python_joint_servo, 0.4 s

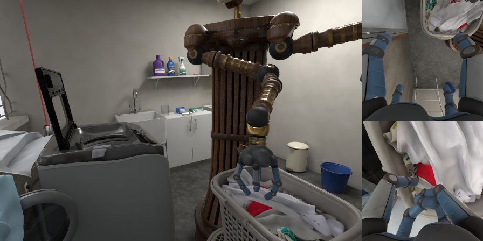R joints -82 74 110 89 112 58 81, 632 134 899, 23 2 -97, 10 99 5, 45, tips 0 -30 175, -16 0 150, 0 35 179, 25 0 113. L joints 79 97 -79 105 -81 99 -63, 589 524 1310, 0 0 -100, 0 -100 0, 195, tips 0 110 179, 110 0 179, 0 -110 179, -110 0 179. Torso joints 490. Camera 1308 103 1328, -91 -35 -22, -35 94 -4
right.servo_j([-1.424, 1.285, 1.927, 1.554, 1.963, 1.004, 1.405])
right.gripper.move(0.045)
right.move_thumb(0.000, -0.030, 0.175)
right.move_index(-0.016, 0.000, 0.150)
right.move_middle(0.000, 0.035, 0.179)
right.move_ring(0.025, 0.000, 0.113)
left.servo_j([1.379, 1.686, -1.378, 1.833, -1.411, 1.725, -1.094])
left.gripper.move(0.195)
left.move_thumb(0.000, 0.110, 0.179)
left.move_index(0.110, 0.000, 0.179)
left.move_middle(0.000, -0.110, 0.179)
left.move_ring(-0.110, 0.000, 0.179)
torso.move(0.490)

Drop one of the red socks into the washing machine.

right.servo_j([-1.569, 1.143, 1.998, 1.630, 2.265, 0.818, 1.268])
right.gripper.move(0.046)
right.move_index(-0.019, 0.000, 0.146)
left.servo_j([1.376, 1.686, -1.379, 1.829, -1.412, 1.725, -1.094])
